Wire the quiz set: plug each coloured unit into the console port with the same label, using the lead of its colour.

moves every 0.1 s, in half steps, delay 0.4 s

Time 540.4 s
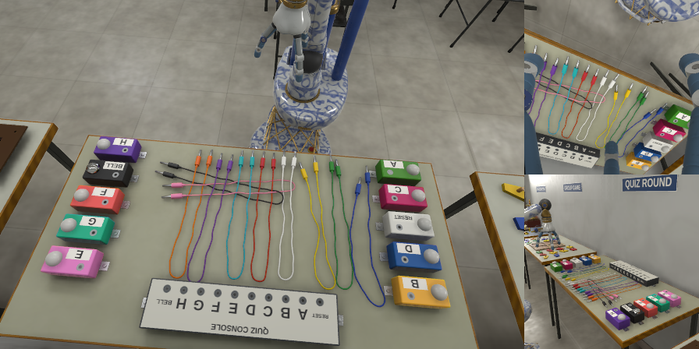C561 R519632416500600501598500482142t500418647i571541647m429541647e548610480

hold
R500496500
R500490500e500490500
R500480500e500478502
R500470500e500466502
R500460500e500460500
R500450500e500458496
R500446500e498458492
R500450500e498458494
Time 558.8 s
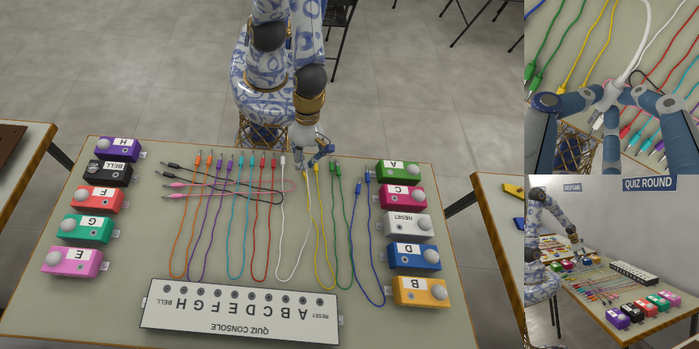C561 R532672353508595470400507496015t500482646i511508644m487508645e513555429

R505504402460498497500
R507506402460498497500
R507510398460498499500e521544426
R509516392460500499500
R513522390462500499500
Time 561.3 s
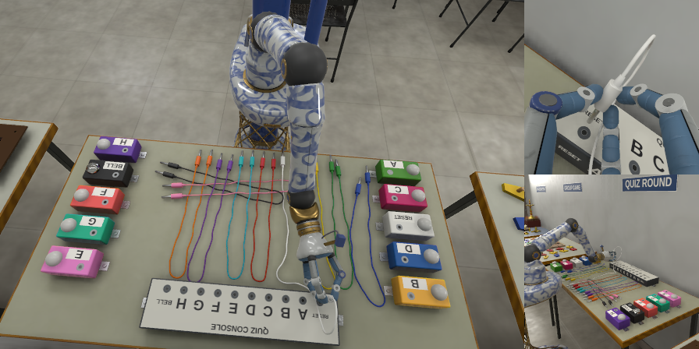C561 R540684270519516403402499481015t500482646i512507644m487507645e523604374

R500518500
R500516500
R500512500t500517492i484490489m518491489
R500506502
hold
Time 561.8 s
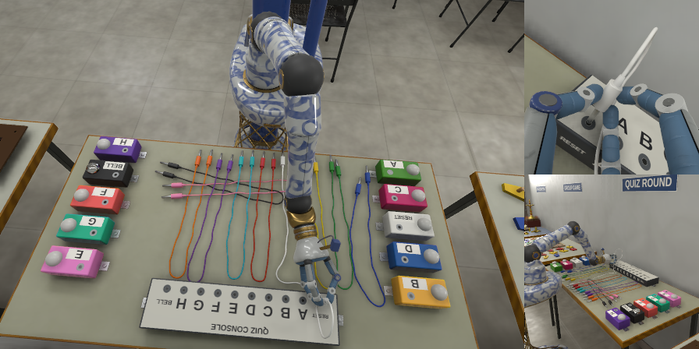C561 R539691269519517403402500481015t500482646i512507644m487507645e522609372

hold
hold
R500500502504500502500t500522488i478485484m523486483
R498498504506500502500t500524487i476484482m524485482
R498498508512500502500t500524486i476484481m524485481
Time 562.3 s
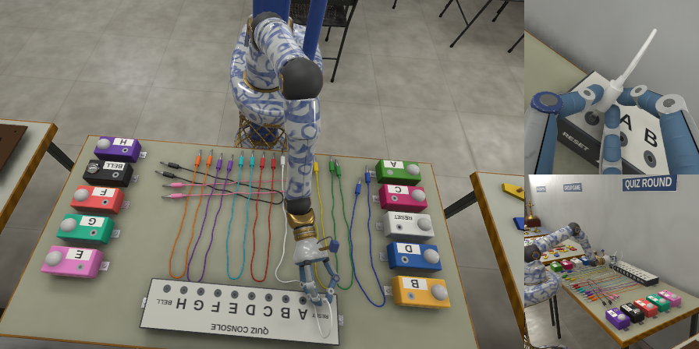C561 R539693269519517403402500481014t500482646i511508644m488508644e522612371

R498500508520500504500
R500502506528500506500
R502506502532500506500
R500510502530500504500
R500514502524500504500
R500516502516500502500t500524486i478484483m516485485
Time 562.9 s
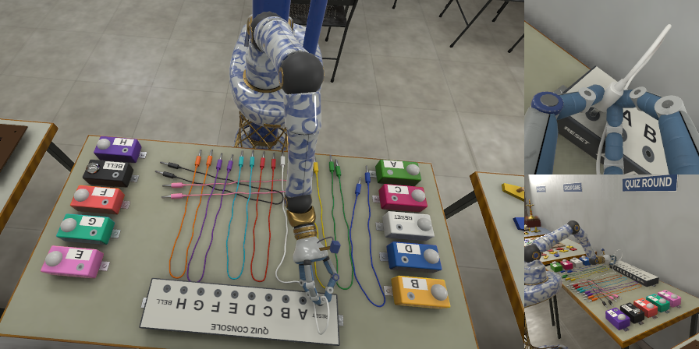C561 R538693270518526405402499481010t500483646i508508643m494508643e522607372

R500512502510500502500
R498508504
hold
hold
R500502504504500500500t500513494i488491492m508492493
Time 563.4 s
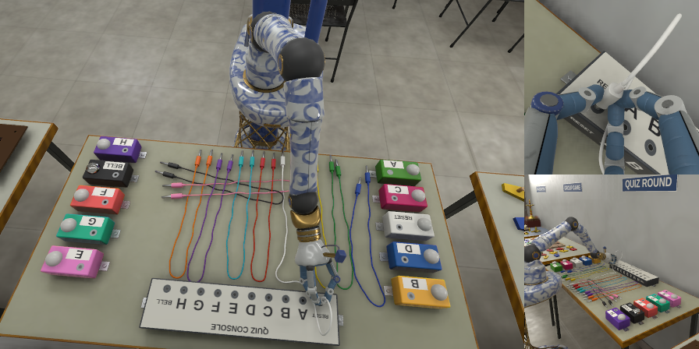C561 R539695270517545412402499481009t500483646i508508643m496508642e521602374

R500494502506500500500t500501500i499500500m501500500
R502480500512500502500t500499500i501500500m499500500
R506464498518500502500t500499499i501500500m499501500
R506454496526500502500t500499499i502500500
R504456496528500504500
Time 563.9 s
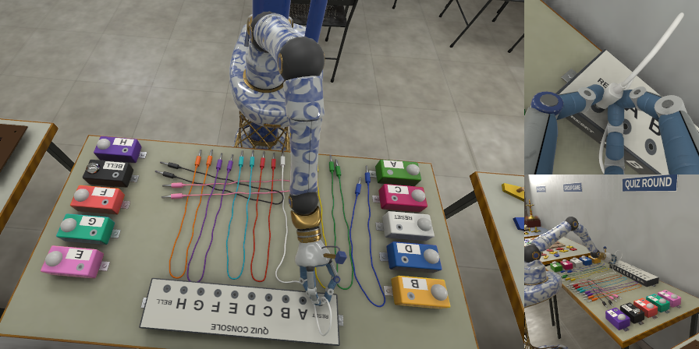C561 R539695270516547413402499481009t500482646i508508643m496508642e521602375

R502470496524500504500t500501500
R502486498516500502500t500501501i505499503m493498504
Rt500503501i503498503m495497504
R500502498t500504501
R502504498t500505500i498498501m502498501
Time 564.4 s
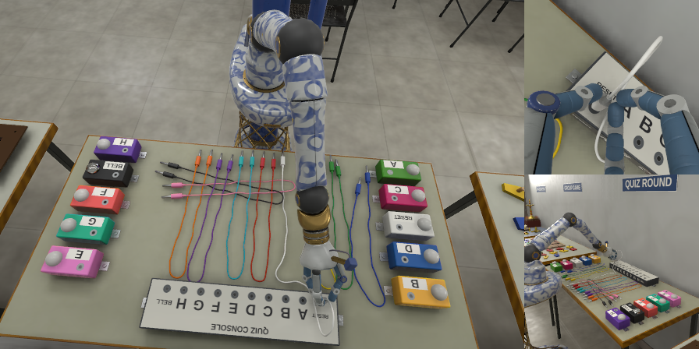C561 R540687270515563424402500481014t500480646i510509643m494509642e520594378

R502506498t500505500i496498501m503498501
R502508500t500505500i496498500m503498501
R500510500t500505500i495497500m502497501
R500518498t500500499i495497500m497499501
R500528498t500499499
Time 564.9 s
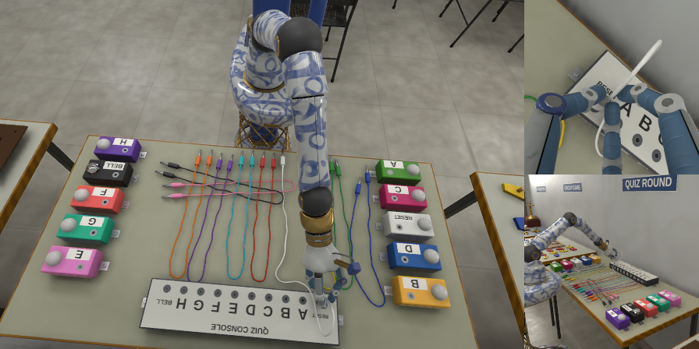C561 R540687270514567427402500481011t500485647i513507647m491506646e519594378

R502540500i494497499
R502546500i492497498
R502544500i491497498m491497503
R502536498t500499501m492496503
R502528500t500505498i487495492m500491499
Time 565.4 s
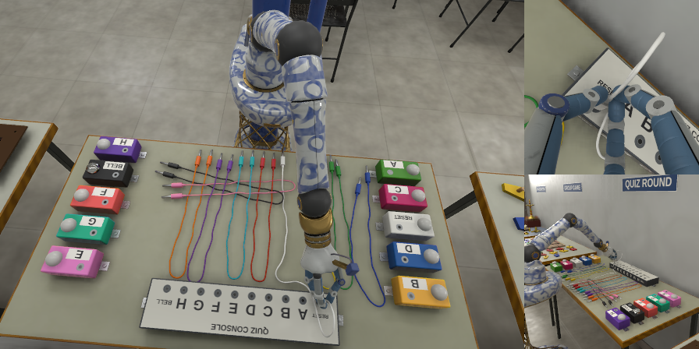C561 R539689269514566426402500481006t500487646i510504649m499508644e519595377

Rt500511494i479491485m507487493
Rt500516492i473488480m512484489
hold
Ri475489482m511487490
R498522502t500507496i483494488m504490495
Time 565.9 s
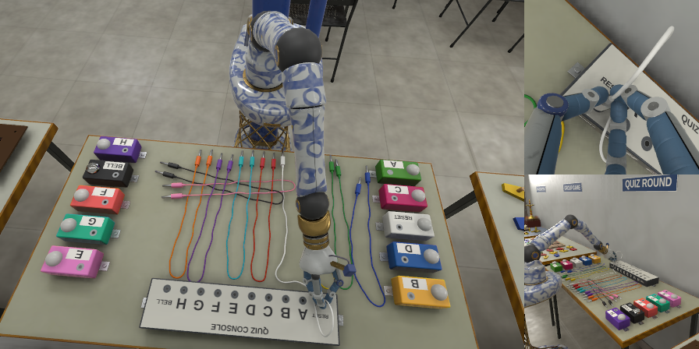C561 R540693269515565426402501481004t500488645i508502649m501509643e519598376

R498518502t500496501i499503496m491498502
R498512502t500488503i511510499m480504505
R496504502t500486503i512511499m479505505
R496502504t500486504i511509501m479505506
R498496508t500490502i506504501m483502504
R494486524t500498500m493499501
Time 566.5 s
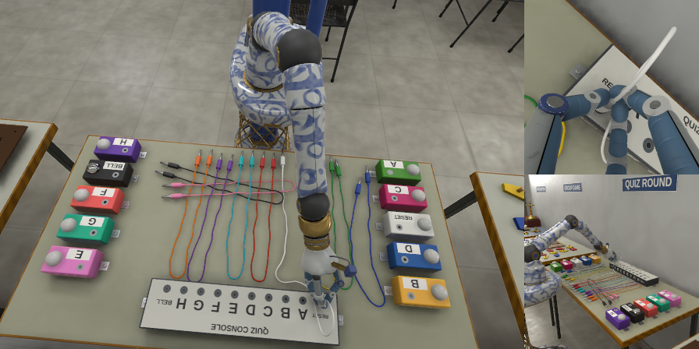C561 R540693269515566426402501481003t500489644i509501647m503509641e519598376

R489482542t500502499m498498500
R487478566504502500500
R485474588508502500500
R485476602514502498500t500501500m501500500
R483480608520504498500
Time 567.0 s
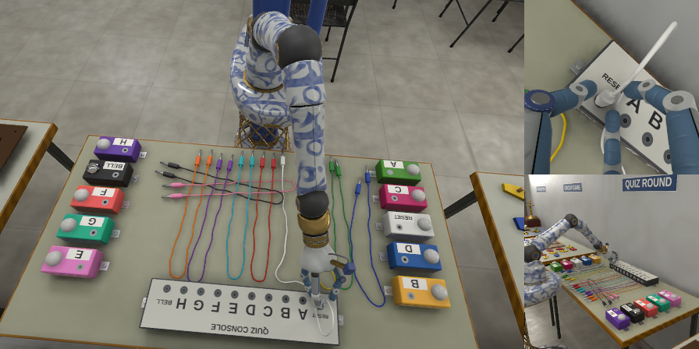C561 R539693272514567427402500481034t500474647i520511647m478513647e519596377

R483488608526504498500
R485492608530504496500
R485496604532506496500
R485498602532506498500
R487498604532506500500
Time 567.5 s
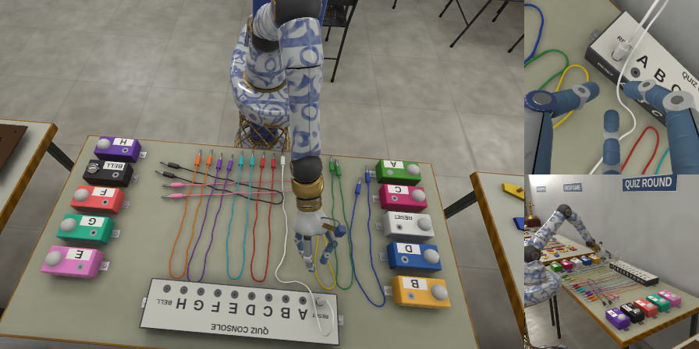C561 R535687295513573432401503483031t500477646i520512647m479512647e516579389

R485498604534506500500e485468544
R485498602534508502500e487472542
R485500602532508504500e497476540
R487506602532508504500
R487512604532510504500
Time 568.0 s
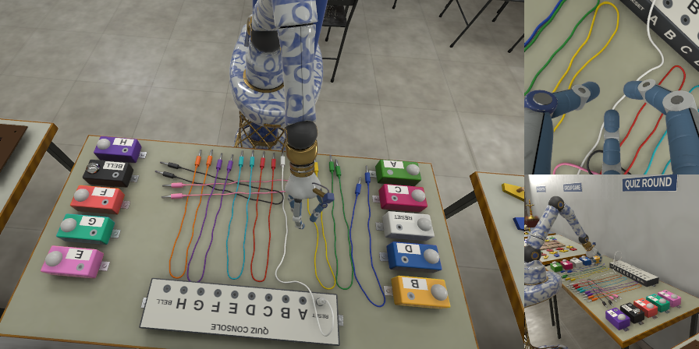C561 R531686323512587453401508490031t500477646i520511647m480512647e512567402

R487526602532510506500
R489538600532510506500
R489548594530510506500
R487552590528508504500
R489552578524506504500
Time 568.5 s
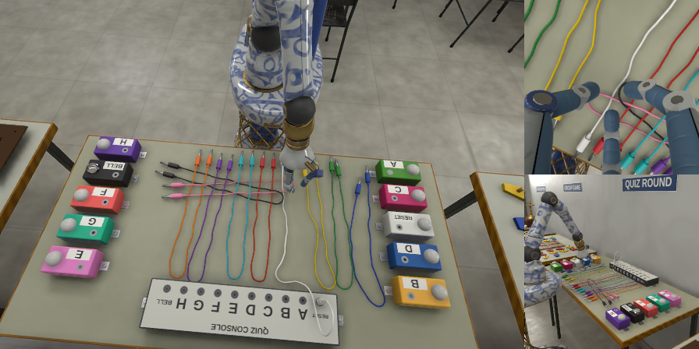C561 R527687350507597477400507499031t500477646i520511647m480512647e511561413

R491546558518506502500
R496534534512504500500
R498522516
R498510506502500500500
hold
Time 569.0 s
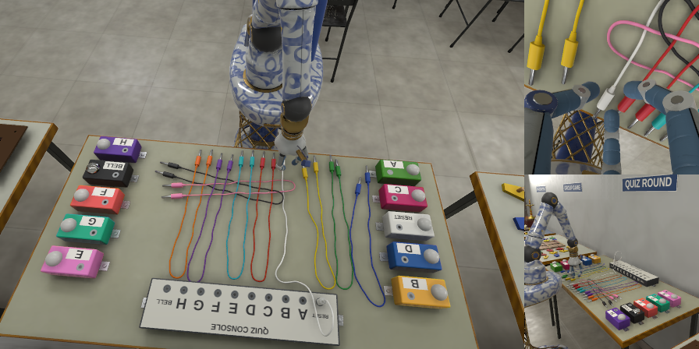C561 R523699375501600501400501508031t500477646i520511647m480512647e514563409

hold
hold
R498502502500498500500
R496508508500496500500
R494514514500494500500
R492520518500494500500
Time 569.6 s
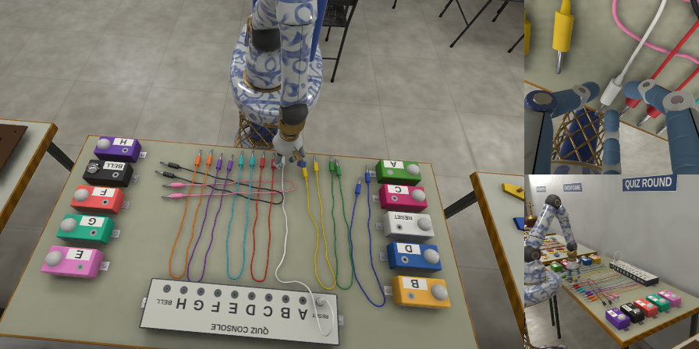C561 R523704380501600507400500510031t500477646i520511647m480512647e514565405

R494524514
R496524506500498500500
R498516502
R500510500t500503500i497499500m503498500
R500506500t500508500i492496500m508495500
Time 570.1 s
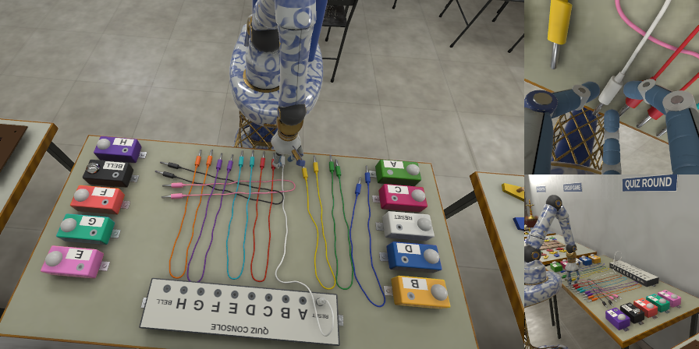C561 R522707383501600507400500506031t500477646i520511647m480512647e514566403

Rt500512500i489494500m510494500
R500506502t500504498i494497498m506496497
Rt500509495i488493493m513492492
Rt500515490i481489487m519488486
Rt500516491
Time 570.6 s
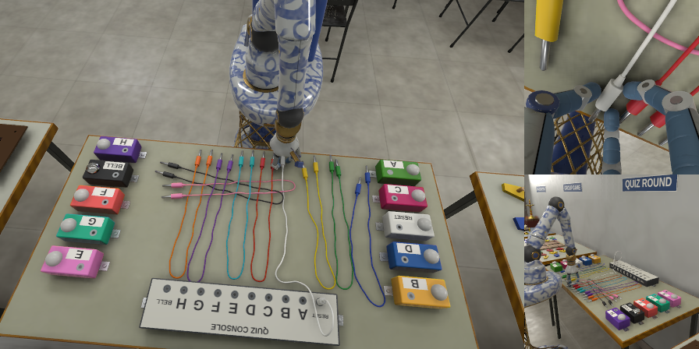C561 R521710383501600507400500505026t500480647i518511646m482510647e515569400

Rt500516492i482489489m519488488
hold
hold
R500490502
R500476502
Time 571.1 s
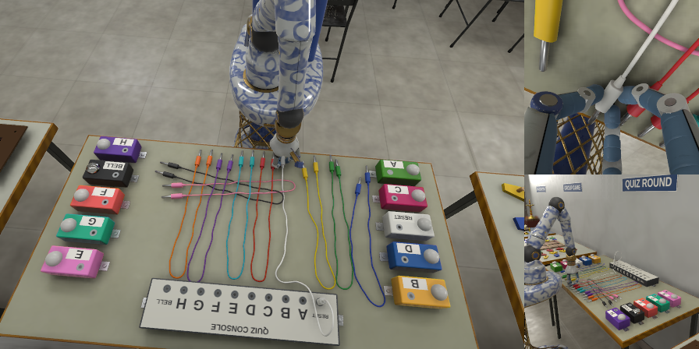C561 R521711384501600507400500505016t500483645i512509644m488508645e515569399

R502450500
R506428496498498500500
R520414488492496498500
R536408478484492494500
R552410467478488490500
R563416461474486490500
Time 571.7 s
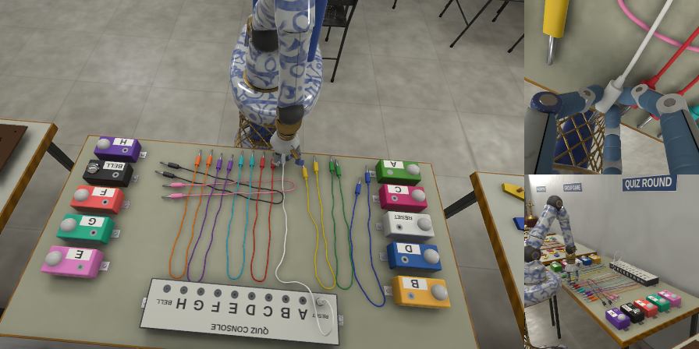C561 R521706384501600507400500505015t500483646i512508644m488508645e514565405

R571426457472486488500
R575434453470486486500
R577452451466484486500
R577472451466484486500
R579488449464484486500
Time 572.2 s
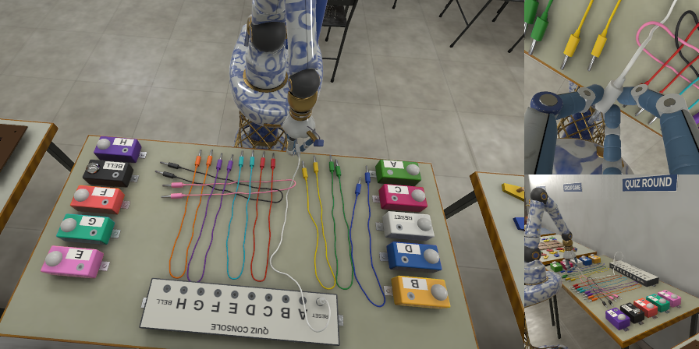C561 R532683377506599492400506497015t500483646i512508644m488508645e512555428

R581498447464486486500
R583502449464486486500
R583504449464486486500
R581504449462488487500
R579506447462490487500
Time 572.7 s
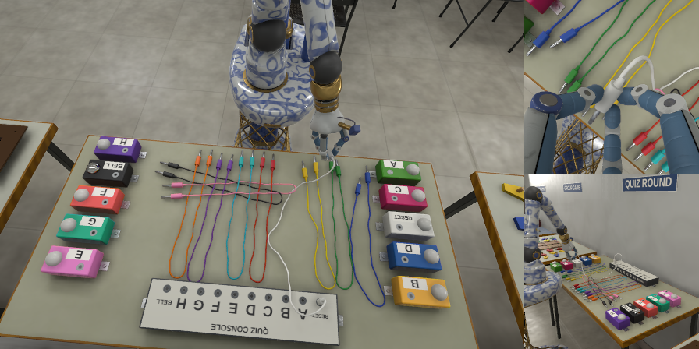C561 R552672363521591465403515480015t500483646i511508644m488508645e513554433

R583510443460490489500
R585514437460490489500
R587520433462490491500
R583524433464490492500e577568441
R571528439462488491500e573574443
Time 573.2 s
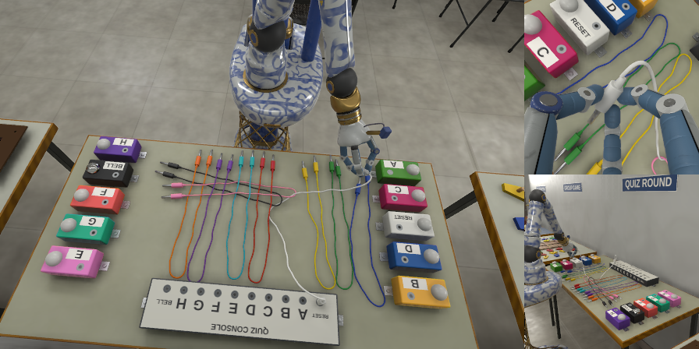C561 R574672349536573442408516464015t500483646i511508644m488508645e526558423

R557530447460488491500
R539532457460488489500
R526532464464486490500
R518530470470488492500
R514526474476490494500
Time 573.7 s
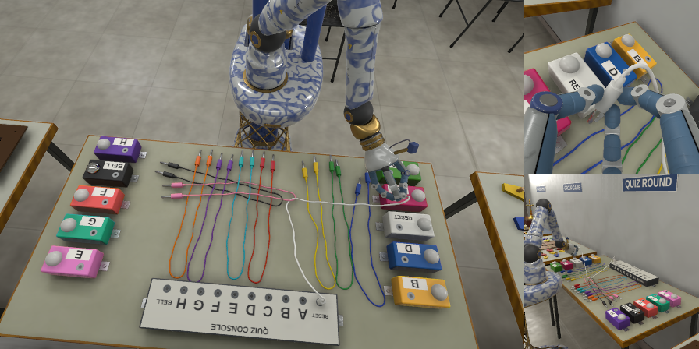C561 R596676331547548426413509451015t500483646i511508644m488508645e545573409

R510518482484494496500t500516492i485488490m518489488
R506510490
R504504496
hold
hold
